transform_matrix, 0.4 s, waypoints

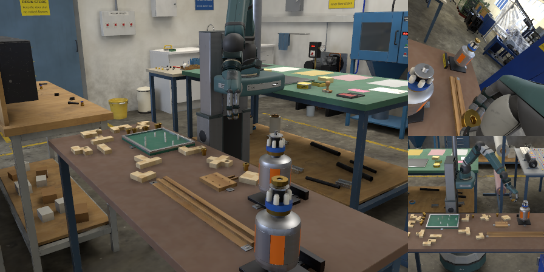R 508 -420 276, -1 0 -100, 72 -70 0, 27, tips 15 24 124, 21 66 125, 4 66 125. Base. Camera 1438 -1166 569, -79 54 -29, 56 83 -2
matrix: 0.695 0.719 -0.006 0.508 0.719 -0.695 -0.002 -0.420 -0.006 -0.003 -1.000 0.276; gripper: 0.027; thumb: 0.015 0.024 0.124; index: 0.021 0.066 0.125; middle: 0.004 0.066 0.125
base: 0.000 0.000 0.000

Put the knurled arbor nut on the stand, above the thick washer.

matrix: 0.584 0.812 -0.001 0.600 0.812 -0.584 -0.001 -0.371 -0.001 0.000 -1.000 0.293; gripper: 0.013; thumb: 0.016 0.039 0.121; index: 0.020 0.056 0.123; middle: 0.004 0.062 0.124
base: 0.000 0.000 0.001
